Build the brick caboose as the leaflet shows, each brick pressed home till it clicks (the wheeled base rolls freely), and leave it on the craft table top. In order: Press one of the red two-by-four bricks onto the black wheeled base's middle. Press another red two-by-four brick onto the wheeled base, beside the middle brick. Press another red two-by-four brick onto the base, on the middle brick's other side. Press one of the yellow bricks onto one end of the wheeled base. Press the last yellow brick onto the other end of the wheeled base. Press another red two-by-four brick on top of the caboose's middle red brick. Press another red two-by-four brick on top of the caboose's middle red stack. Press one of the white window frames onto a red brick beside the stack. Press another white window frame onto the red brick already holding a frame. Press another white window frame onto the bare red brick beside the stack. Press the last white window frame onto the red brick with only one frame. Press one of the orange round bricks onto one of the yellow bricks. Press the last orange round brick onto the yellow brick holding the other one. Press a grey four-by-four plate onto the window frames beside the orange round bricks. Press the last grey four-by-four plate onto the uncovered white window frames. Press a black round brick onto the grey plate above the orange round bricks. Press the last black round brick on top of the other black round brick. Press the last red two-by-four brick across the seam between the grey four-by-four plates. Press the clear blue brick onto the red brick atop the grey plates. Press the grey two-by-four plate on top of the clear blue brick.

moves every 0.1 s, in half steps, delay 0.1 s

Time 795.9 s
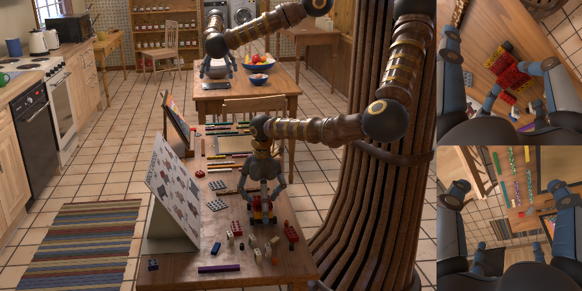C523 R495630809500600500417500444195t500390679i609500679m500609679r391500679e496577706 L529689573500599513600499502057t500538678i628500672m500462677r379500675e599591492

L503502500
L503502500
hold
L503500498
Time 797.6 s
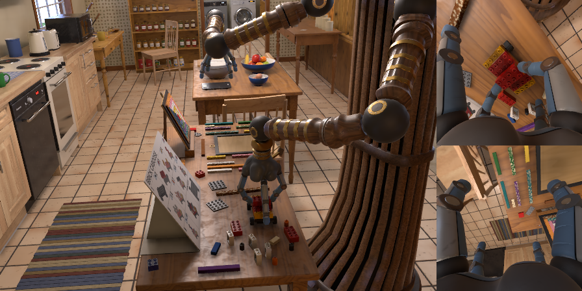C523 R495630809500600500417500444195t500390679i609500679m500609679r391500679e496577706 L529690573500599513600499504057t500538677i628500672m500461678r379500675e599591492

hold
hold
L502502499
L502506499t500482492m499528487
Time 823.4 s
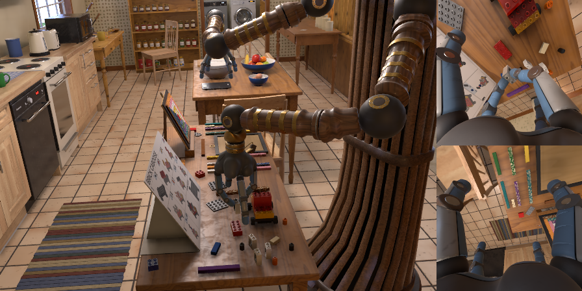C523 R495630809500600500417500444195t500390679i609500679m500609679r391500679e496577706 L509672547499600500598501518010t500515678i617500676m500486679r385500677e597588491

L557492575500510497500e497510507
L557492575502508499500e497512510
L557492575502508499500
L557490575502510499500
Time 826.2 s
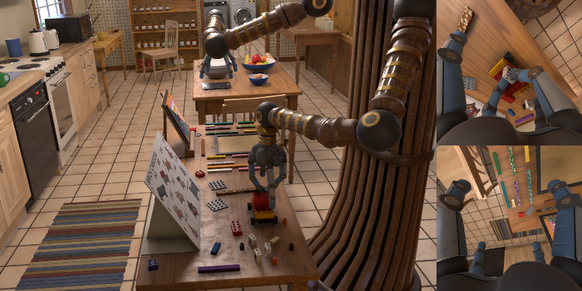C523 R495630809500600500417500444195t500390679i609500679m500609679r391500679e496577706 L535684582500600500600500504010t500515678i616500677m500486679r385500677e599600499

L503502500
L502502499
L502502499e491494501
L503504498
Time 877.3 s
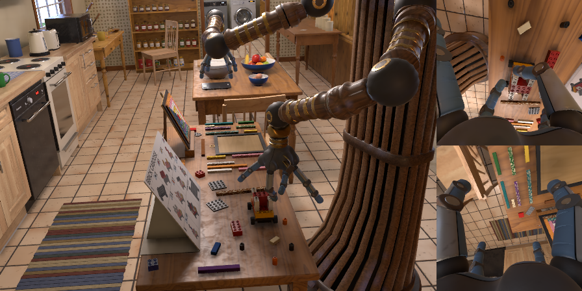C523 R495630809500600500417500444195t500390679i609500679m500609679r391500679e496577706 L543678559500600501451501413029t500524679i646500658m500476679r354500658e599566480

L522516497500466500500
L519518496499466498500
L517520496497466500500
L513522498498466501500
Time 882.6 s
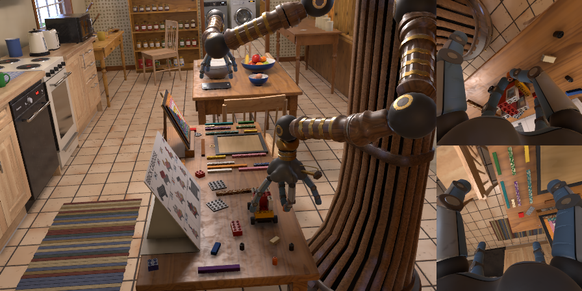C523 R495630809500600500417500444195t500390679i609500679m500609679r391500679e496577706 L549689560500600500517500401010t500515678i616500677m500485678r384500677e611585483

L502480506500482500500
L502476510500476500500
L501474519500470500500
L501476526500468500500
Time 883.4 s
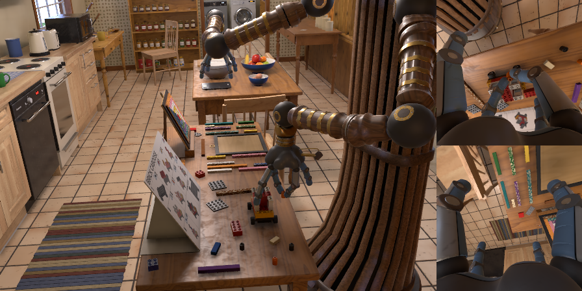C523 R495630809500600500417500444195t500390679i609500679m500609679r391500679e496577706 L548679569500600500558500418010t500515678i616500677m500485678r384500677e613594488

L497486534499464498500
L497486534500464500500
L494488533500466500500t500490494m500513493
L489490532500466500500
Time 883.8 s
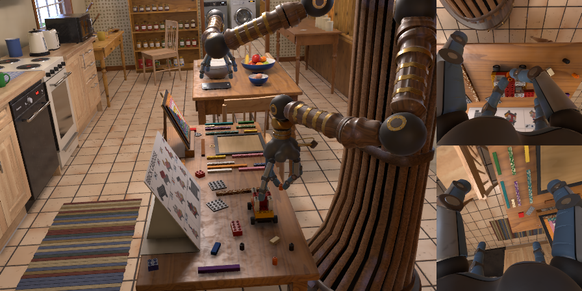C523 R495630809500600500417500444195t500390679i609500679m500609679r391500679e496577706 L547676577501600500578499437010t500515678i616500677m500485678r384500677e611602495

L481494528500466500500
L474500523498466501500
L473502524498466501500e478524535
L476502524500466500500
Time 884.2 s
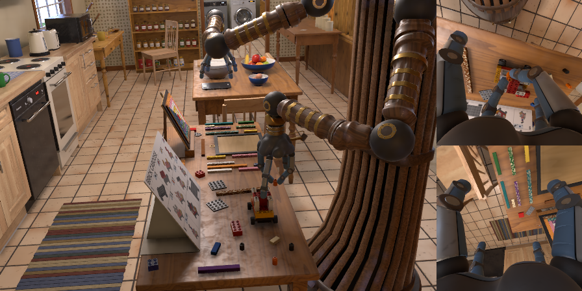C523 R495630809500600500417500444195t500390679i609500679m500609679r391500679e496577706 L541676583501600500592499460010t500514678i616500677m500485678r384500677e607609503

L477502523500468500500
L483504524501472502500
L488504521501478502500
L493504515500482503500
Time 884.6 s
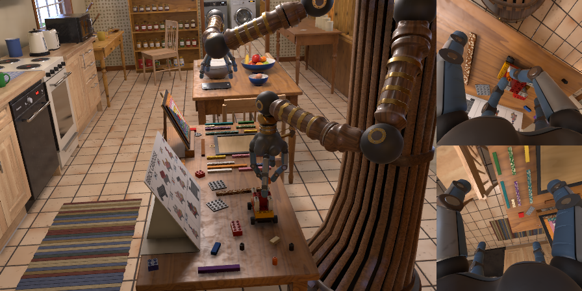C523 R495630809500600500417500444195t500390679i609500679m500609679r391500679e496577706 L536677588502600500598498481010t500514678i616500677m500485678r384500677e605614510

L497506510498488501500
L500504503500492500500
L500502500501496502500
L502500499
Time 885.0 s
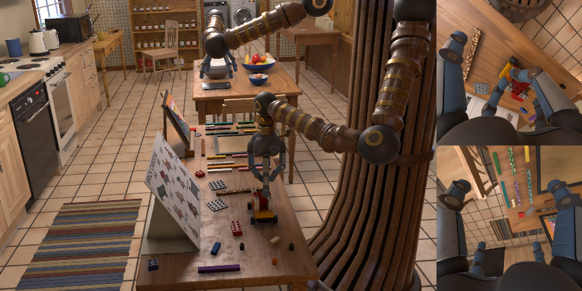C523 R495630809500600500417500444195t500390679i609500679m500609679r391500679e496577706 L536678590502600500599498488010t500514678i616500677m500485678r384500677e605616513

hold
hold
L502504499
L502510499
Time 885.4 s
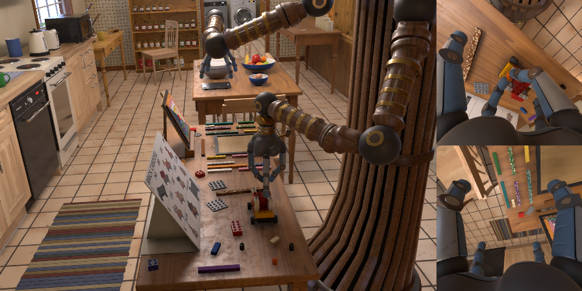C523 R495630809500600500417500444195t500390679i609500679m500609679r391500679e496577706 L536679590501600500599499488010t500514678i616500677m500485678r384500677e605616513

L502516499
L502522499500500503500
L502526499
L503526498
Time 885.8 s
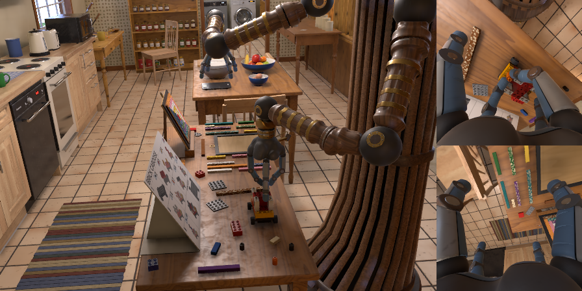C523 R495630809500600500417500444195t500390679i609500679m500609679r391500679e496577706 L535683590500600500599500488010t500514678i616500677m500485678r384500677e607617513

L502522499
L502516499
L503510500
L503506498
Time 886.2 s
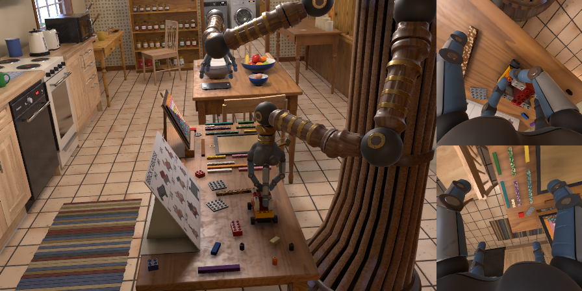C523 R495630809500600500417500444195t500390679i609500679m500609679r391500679e496577706 L535687590500600500599500488010t500514678i616500677m500485678r384500677e608618514

L504504495
L503502493
L502502496
L503502498
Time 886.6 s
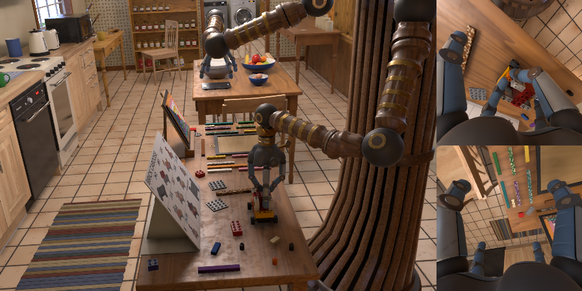C523 R495630809500600500417500444195t500390679i609500679m500609679r391500679e496577706 L535688589500600500599500488010t500514678i616500677m500485678r384500677e608618514

L502502499
L502502499
L502502499
L503502498
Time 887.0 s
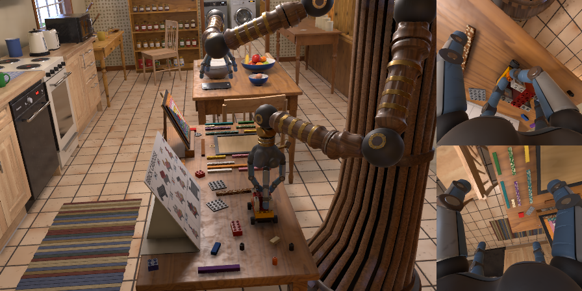C523 R495630809500600500417500444195t500390679i609500679m500609679r391500679e496577706 L535689589500600500599500488010t500514678i616500677m500485678r384500677e608619514

L504504499
hold
L503502500
hold
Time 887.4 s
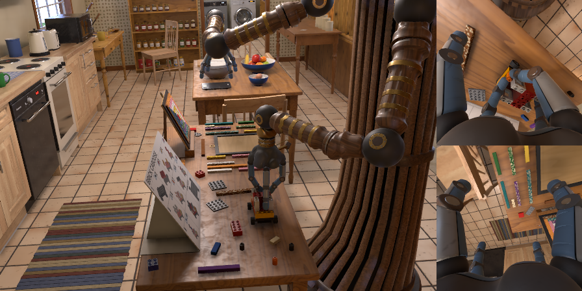C523 R495630809500600500417500444195t500390679i609500679m500609679r391500679e496577706 L535690589500600500599500488010t500514678i616500677m500485678r384500677e608619514

hold
hold
L503504498
L503508498
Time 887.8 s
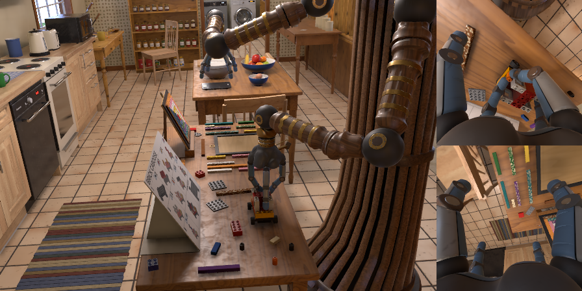C523 R495630809500600500417500444195t500390679i609500679m500609679r391500679e496577706 L535690589500600500599500488010t500514678i616500677m500485678r384500677e608619514

L503508500
L503506500
hold
hold
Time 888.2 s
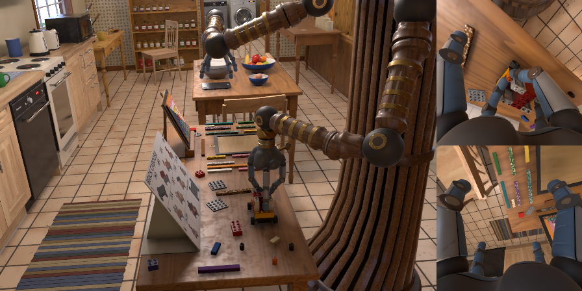C523 R495630809500600500417500444195t500390679i609500679m500609679r391500679e496577706 L535690589500600500599500488010t500514678i616500677m500485678r384500677e609619514

L503504500
L503502500
L503500500
L503498500
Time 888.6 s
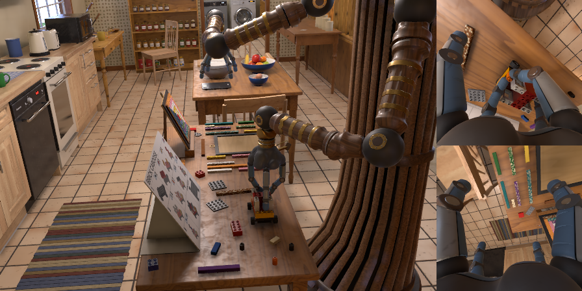C523 R495630809500600500417500444195t500390679i609500679m500609679r391500679e496577706 L535690589500600500599500488010t500514678i616500677m500485678r384500677e609619514

hold
hold
hold
Lt500492496m500515492
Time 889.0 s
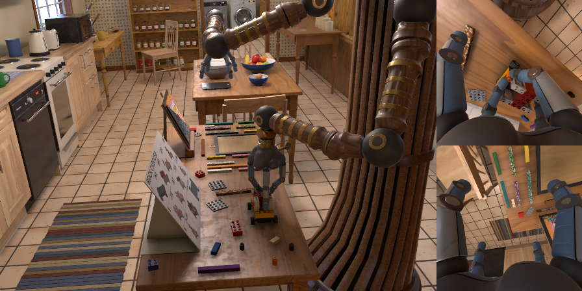C523 R495630809500600500417500444195t500390679i609500679m500609679r391500679e496577706 L535690589500600500599500488010t500514678i616500677m500485679r384500677e609619514

hold
Lt500494497m500511494
L503500498t500498498m500504498
Lt500500499m500499500e490496497
Lt500501500m500499500
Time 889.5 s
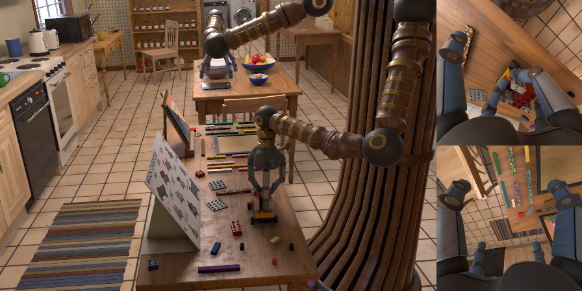C523 R495630809500600500417500444195t500390679i609500679m500609679r391500679e496577706 L535690589500600500599500488012t500515678i616500677m500484679r384500677e608618514

Lt500502500m500498500
Lt500502500m500498500
Lt500503500m500497500
Lm500497500
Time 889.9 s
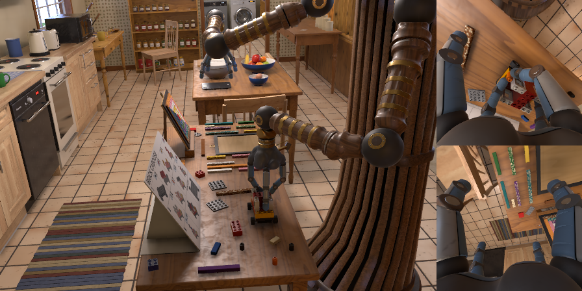C523 R495630809500600500417500444195t500390679i609500679m500609679r391500679e496577706 L535690589500600500599500488016t500517678i616500677m500481679r384500677e608618513

hold
hold
hold
L502494499
L502486499
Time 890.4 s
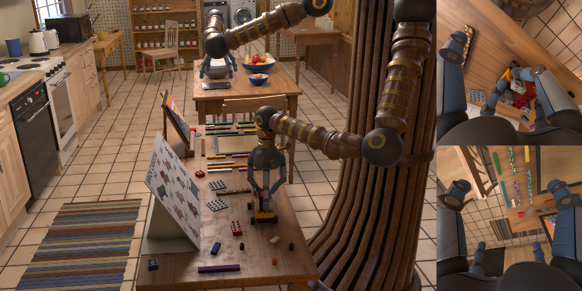C523 R495630809500600500417500444195t500390679i609500679m500609679r391500679e496577706 L535690589500600500599500488020t500519678i616500677m500479679r384500677e608618513

L503474500t500501500i514500493r486500493
L503462498t500504501i517500491m500497500r483500491
L503444493500502500500t500505501i517500490r483500490
L502434486500506500500i513500491m500497500r485500489
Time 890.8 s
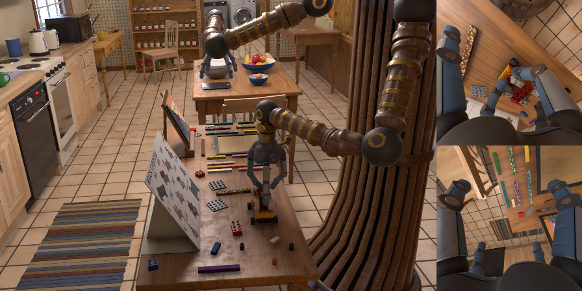C523 R495630809500600500417500444195t500390679i609500679m500609679r391500679e496577706 L535681588500600500599500487025t500522679i631500669m500478679r369500669e607617512

L501444453502512499500i511500492r487500490
L499464415499516498500i510500491r489500492
L500484395499518498500i507500493e530454438
L500498392500518500500e536454440
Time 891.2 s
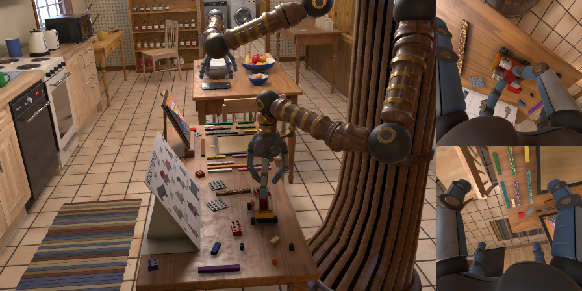C523 R495630809500600500417500444195t500390679i609500679m500609679r391500679e496577706 L535673576500600500597500478028t500524679i641500662m500476679r355500659e609612505

L500504392500518500500i503500497r500500499e540458445
L500504392500518500500i506500495e537460452
L499504391500516500500r497500497e535460456
L500506392500516500500
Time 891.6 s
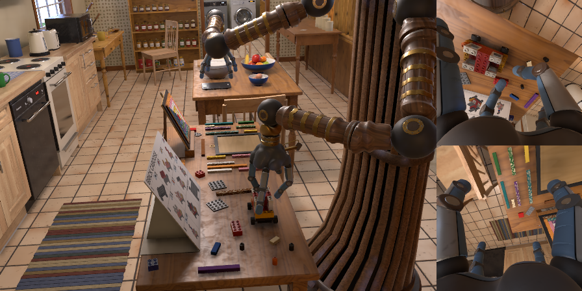C523 R495630809500600500417500444195t500390679i609500679m500609679r391500679e496577706 L534674552500600500593500464028t500524679i641500662m500476679r359500662e618602492

L500506392500518500500r495500496
L500506392500518500500r495500496
L500508392500518500500r497500497
L500514395500518500500r499500499
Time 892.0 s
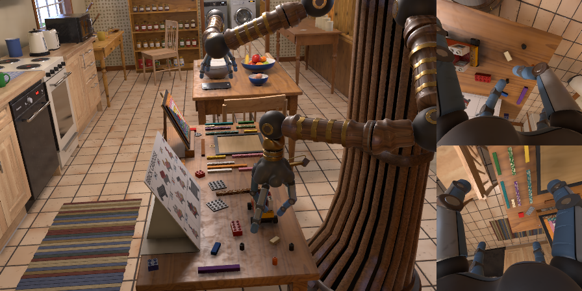C523 R495630809500600500417500444195t500390679i609500679m500609679r391500679e496577706 L534676526500600501587500450028t500524679i646500658m500476679r354500658e628592483

L500528407498516501500r499500499e514478485
L500542424498514501500e506486491
L503548452498510501500
L502546474
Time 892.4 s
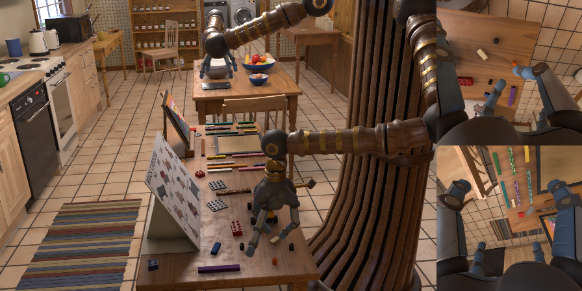C523 R495630809500600500417500444195t500390679i609500679m500609679r391500679e496577707 L533683510500600501581500441028t500524679i646500658m500476679r356500659e631589480

L503534490
L503520498
L502508499
L502502499
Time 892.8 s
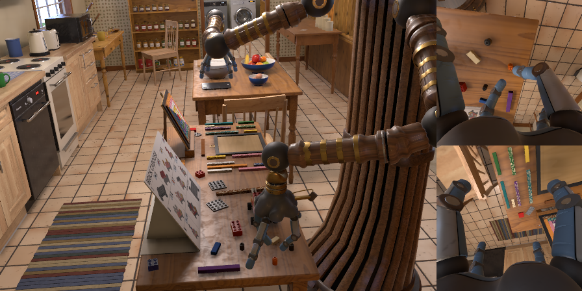C523 R495630809500600500417500444195t500390679i609500679m500609679r391500679e496577706 L533690508500600500581500441028t500524679i646500658m500476679r356500659e631592482

hold
hold
L502506499
L502514499
L502522499
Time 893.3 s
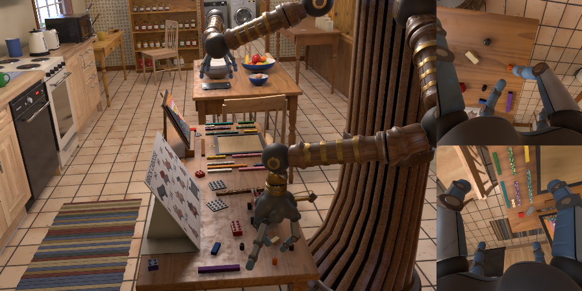C523 R495630809500600500417500444195t500390679i609500679m500609679r391500679e496577706 L533692508500600500581500441028t500524679i646500658m500476679r356500659e631593482

L502526499
L502532499
L502534499
L502530499
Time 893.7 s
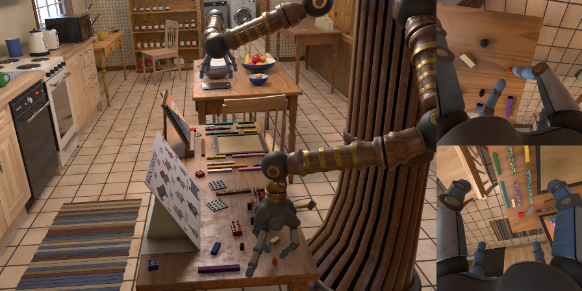C523 R495630809500600500417500444195t500390679i609500679m500609679r391500679e496577706 L533699507500600500581500441028t500524679i646500658m500476679r356500659e630596484

L503522500
L503514500
L502508499
hold
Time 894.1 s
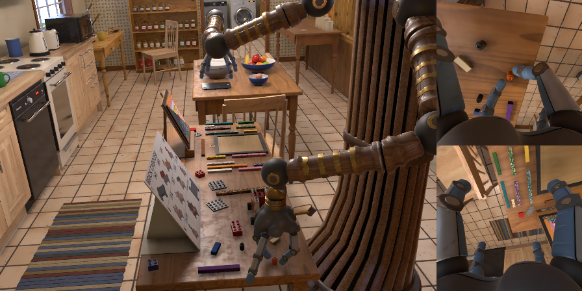C523 R495630809500600500417500444195t500390679i609500679m500609679r391500679e496577706 L533702507500600500581500441028t500524679i646500658m500476679r356500659e629597486

hold
Lt500497500m500503500
Lt500495500m500505500
Lt500495500m500505500
Lt500495500m500505500
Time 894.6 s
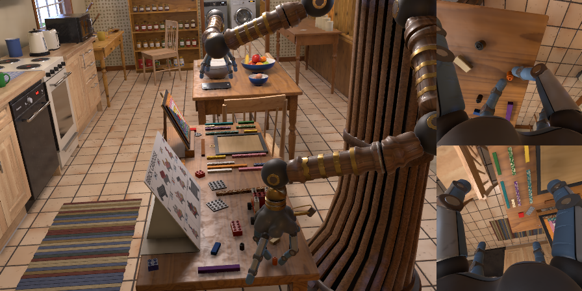C523 R495630809500600500417500444195t500390679i609500679m500609679r391500679e496577706 L533702507500600500581500441021t500520679i646500658m500480679r356500659e629597486

Lt500495500m500505500
Lt500495500m500505500
Lt500495500m500506500
Lt500498499m500504498r499500499
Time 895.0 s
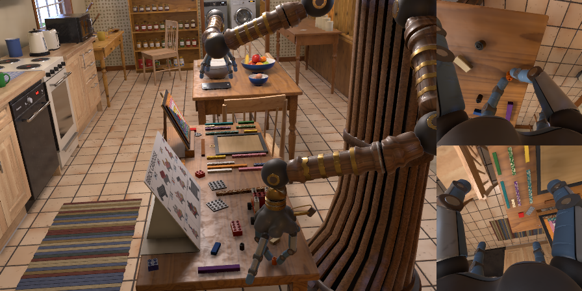C523 R495630809500600500417500444195t500390679i609500679m500609679r391500679e496577706 L533702507500600500581500441012t500515680i646500658m500483680r356500659e629597486

Lt500494496i498500502m500509494r501500501
Lt500490493i493500506m500514490r505500504
Lt500489493i490500508m500515491r508500507
L503496500t500490494i491500507r509500507
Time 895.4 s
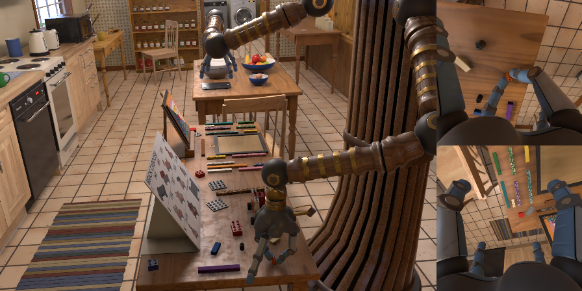C523 R495630809500600500417500444195t500390679i609500679m500609679r391500679e496577706 L533702507500600500581500441010t500514678i640500663m500485678r360500663e629597486

L503490500i492500506r508500506
L502482499i492500506r508500506
L503476498i492500505r508500505
L503470498i492500505e495482489
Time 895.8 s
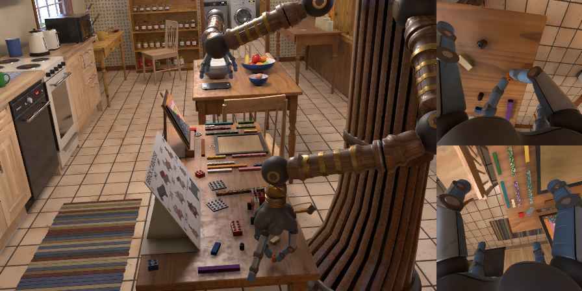C523 R495630809500600500417500444195t500390679i609500679m500609679r391500679e496577706 L533700507500600500581500441010t500514678i632500669m500485678r368500669e630597485

L503464500r502500501
L503462500i494500503r504500502
L502466499i495500503r505500503
L502476499
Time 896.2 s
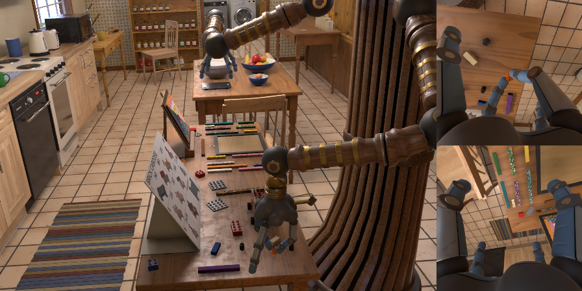C523 R495630809500600500417500444195t500390679i609500679m500609679r391500679e496577706 L533691507500600500581500441010t500514678i623500674m500485678r375500673e631592482

L502484499i496500502r504500502
L502490499
hold
Li498500500r502500501
